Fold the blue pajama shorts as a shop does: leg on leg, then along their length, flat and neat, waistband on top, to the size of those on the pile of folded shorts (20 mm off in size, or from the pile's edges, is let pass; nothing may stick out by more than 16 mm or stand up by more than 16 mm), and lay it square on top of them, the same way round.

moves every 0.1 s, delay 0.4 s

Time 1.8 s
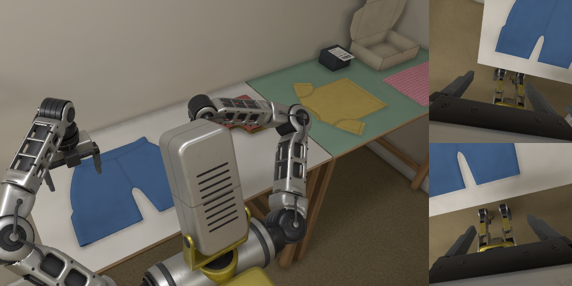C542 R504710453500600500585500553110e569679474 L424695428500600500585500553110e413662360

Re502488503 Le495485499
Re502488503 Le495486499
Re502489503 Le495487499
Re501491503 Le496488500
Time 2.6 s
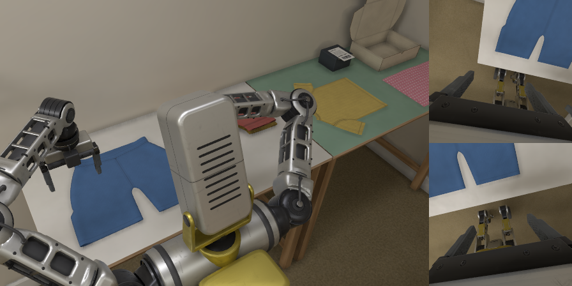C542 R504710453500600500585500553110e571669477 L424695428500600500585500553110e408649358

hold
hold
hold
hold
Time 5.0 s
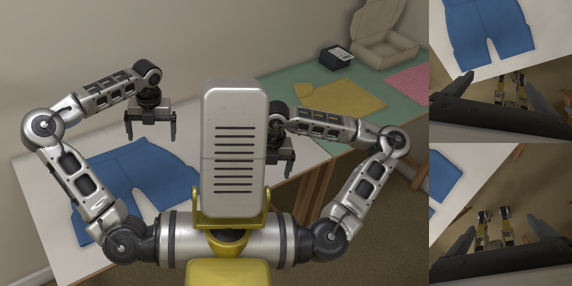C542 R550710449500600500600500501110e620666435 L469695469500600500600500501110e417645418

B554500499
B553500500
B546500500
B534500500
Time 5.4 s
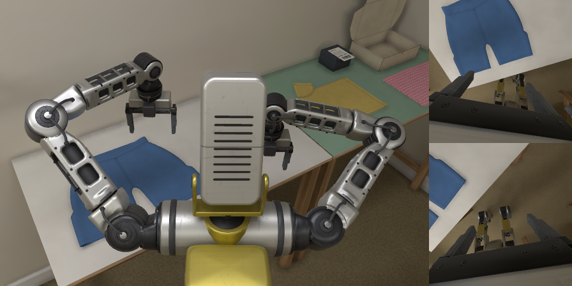C542 R550710457500600501600500501110e620666444 L468695477500600500600500501110e417645426

B519500500
hold
hold
hold
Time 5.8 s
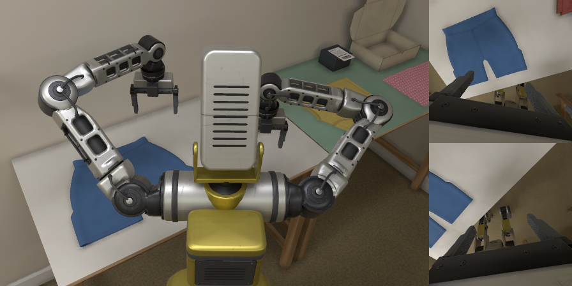C542 R550710483500600500600500501110e620666466 L468695502500600500600500501110e417645449

hold
hold
hold
hold
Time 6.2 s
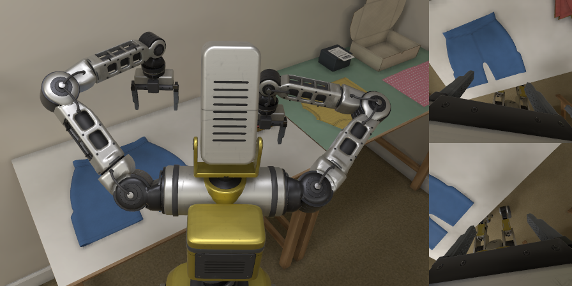C542 R549710485500600500600500501110e620666471 L468695504500600500600500501110e417645454

R501502510501500500500
R501504520503500500500
R501505526504500500500
R501505529504500500500
R502505532505500500500
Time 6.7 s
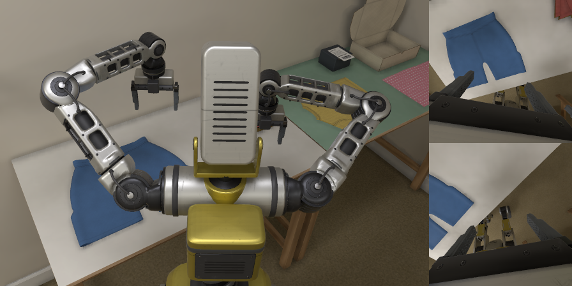C542 R549710485500600500600500501110e620666471 L468695504500600500600500501110e417645454

R502506535506500500500
R502507538506500500500e494503506
R502507541506500500500e493502506
R502507543507500500500
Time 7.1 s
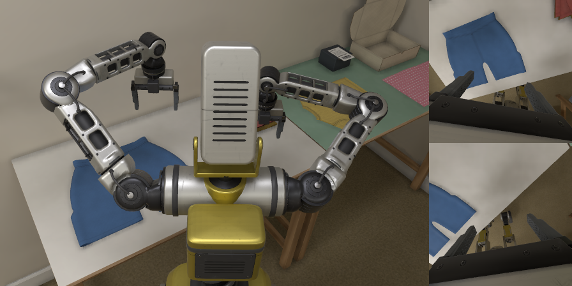C542 R550712496500600505600500501110e619668473 L468695505500600500600500501110e417645454

R503507545507500500500
R502508546507500500500
R502508547508500500500
R502507548508500500500
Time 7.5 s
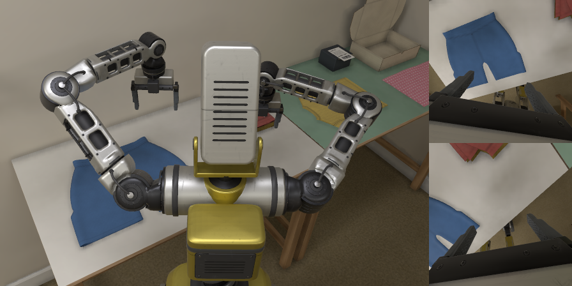C542 R550715512500599513600500501110e616670476 L468695505500600500600500501110e417646454

R503507548507500500500
R503508547507500500500
R502508546508500500500
R502507544508500500500
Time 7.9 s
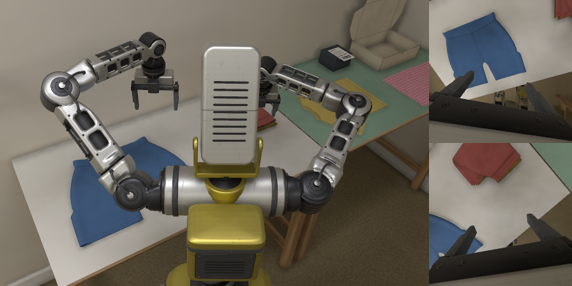C542 R551718533500597524600500501110e611673480 L468695505500600500600500501110e417646454

R502506542507500500500
R501506539506500500500
R501505537506500500500
R501504534506500500500
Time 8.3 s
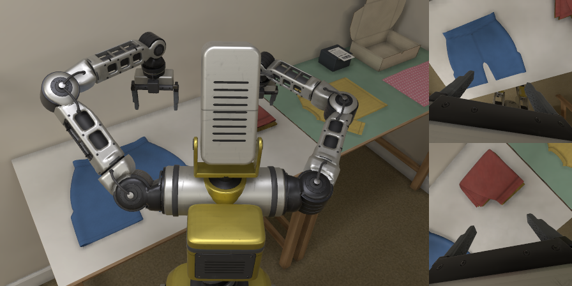C542 R552722553500594533600500501110e604676485 L468695505500600500600500501110e417646454

R501504531506500500500
R500504527505500500500
R500503522504500500500
R500501513
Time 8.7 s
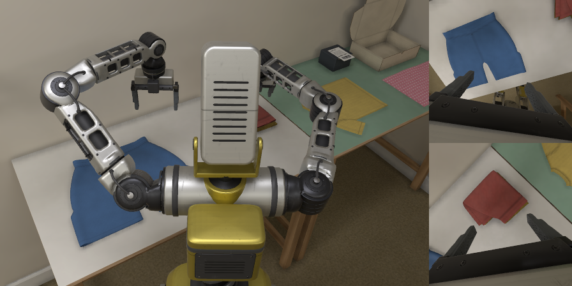C542 R553724571500591541600500501110e594680489 L468695505500600500600500501110e417646454

hold
hold
hold
hold
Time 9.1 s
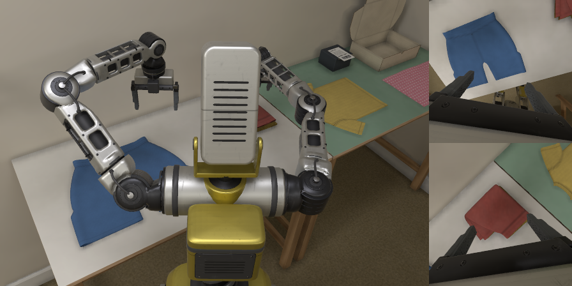C542 R553726583500588547600500501110e584683492 L468695505500600500600500501110e417646454

R501500500
B500500502
R502500499 L499500499 B500500504
R502500499500501500500 L497500499500499500500 B500500505
R504499498 L497500499 B501500506
R506500498500501500500 L498500499 B501500507
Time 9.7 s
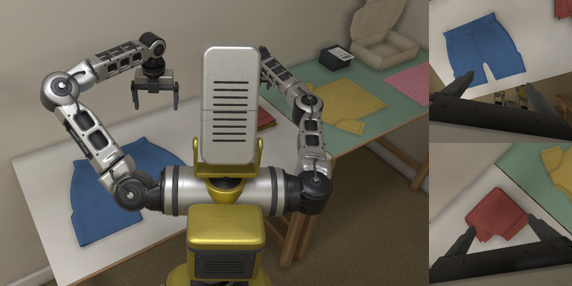C542 R553726584500588548600500501110e583683492 L468695505500600500600500501110e417646454

R508500498 L499500499 B501500509
R509500497500501500500 L498500499500499500500 B501500510
R511500496500502500500 L498500499 B501500511
R511501496500502500500 L498500499 B502500512
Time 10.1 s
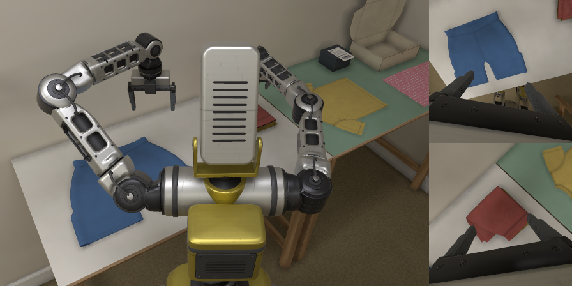C542 R551726584500588548600500501110e583683493 L465695503500600500600500503110e416646452

R513500495500502500500 L498500499 B502500514
R515500495500502500500 L498500499 B502500515
R516500494500503500500 L498500498500499500500 B502500516
R518500494500503500500 B502500517
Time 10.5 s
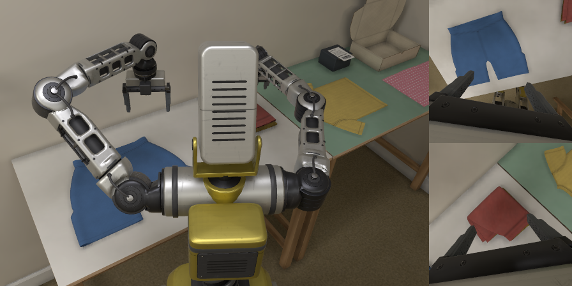C542 R550726584499588548600500502110e585683494 L462695502500600500600500508110e414646449

R520500494500503500500 L498500499 B502500518
R521500494499503500500e518494493 B502500519
R522500493499504500500e518496494 L499500499 B502500519
R523500493500504500500e520497493 L499500499500499500500 B503500520
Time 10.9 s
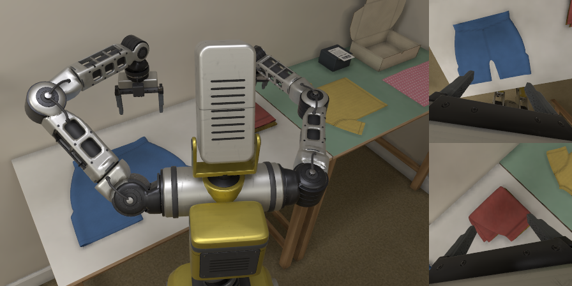C542 R548726584499588548600500503110e588682497 L456695499500600500599500513110e411646444

R524500493500504500500e521499492 L499500499 B503500521
R524500493500504500500 L498500499 B503500522
R525500492500504500500 B503500522
R526500491500504500500 L499500499 B503500523
